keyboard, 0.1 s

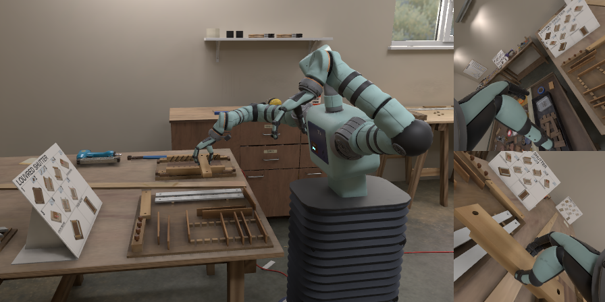R -103 510 1594, -1 100 0, -99 -1 -15, 31, tips 13 17 104, 20 61 105, 6 61 105. L 169 241 1016, 0 100 1, 89 -1 46, 81, tips 13 10 103, 18 -89 104, 3 -90 105. Base. Camera 1441, 0 28 96, 100 0 0

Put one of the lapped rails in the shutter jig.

R> d8 w29 x15
